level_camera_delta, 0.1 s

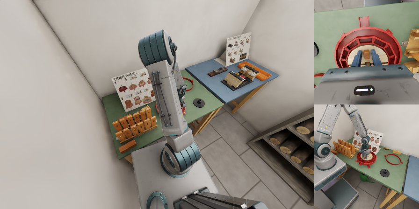R 138 676 475, 0 100 0, -89 0 -46, 29. Base. Camera 764, 0 80 60, 100 0 0

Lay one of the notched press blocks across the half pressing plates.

R500488500500500500500 B500500500
